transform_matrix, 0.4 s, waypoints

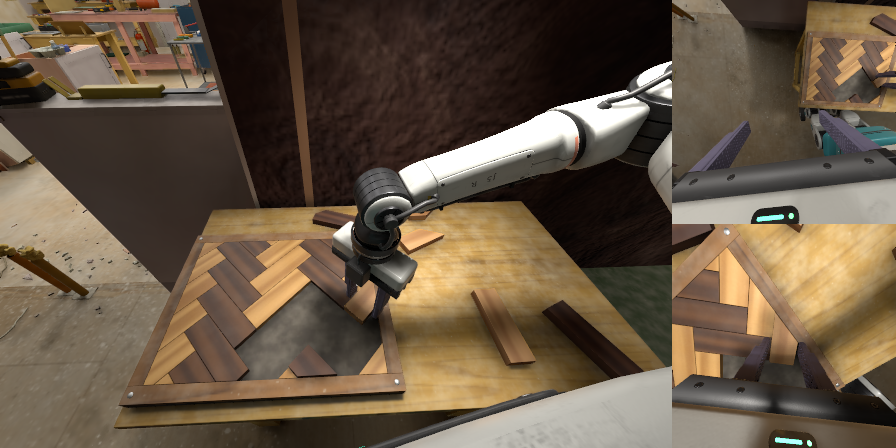R 354 -129 37, 0 0 -100, -83 -55 1, 53. L 360 377 449, 0 0 -100, 0 -100 0, 128. Base. Head -14 46. Camera 148 -19 489, 67 -17 -72, -24 -97 0
right matrix: 0.554 -0.833 -0.005 0.354 -0.833 -0.554 -0.003 -0.129 0.000 0.006 -1.000 0.037; gripper: 0.053
left matrix: 1.000 0.000 0.000 0.360 0.000 -1.000 0.000 0.377 0.000 0.000 -1.000 0.449; gripper: 0.128
base: 0.000 0.000 0.000
head: -0.244 0.802

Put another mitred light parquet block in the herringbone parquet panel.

right matrix: 0.550 -0.835 -0.005 0.356 -0.835 -0.550 -0.003 -0.131 -0.001 0.006 -1.000 0.053
